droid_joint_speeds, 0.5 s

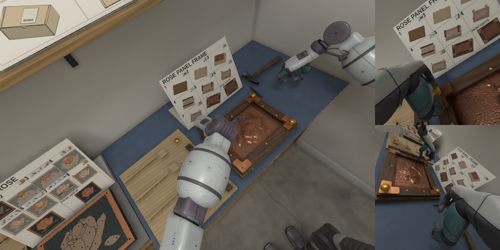R joints 33 32 -6 88 63 -86 -51, 682 -346 905, 0 0 -100, 53 85 1, 11, tips 24 36 133, 26 81 135, 8 54 93. L joints 57 39 -69 100 20 -71 71, 711 140 854, 5 1 -100, -99 -14 -5, 10, tips 24 -37 133, 26 -79 135, 9 -55 82. Torso joints 557. Base. Camera 341 328 1607, 52 -16 -84, -52 -84 -16

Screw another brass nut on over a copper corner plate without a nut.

[0.00, 0.00, 0.00, 0.00, 0.00, 0.00, 0.00, 0.90, 0.000, 0.000, 0.000, 0.000, 0.000, 0.000, 0.000, 0.000, 0.000, -0.01, 0.00, 0.00, -0.02, -0.01, 0.03, -0.01, 0.95, 0.000, 0.000, 0.000, 0.000, 0.000, 0.000, 0.000, 0.000, 0.000, 0.000, 0.000, 0.000, 0.000]
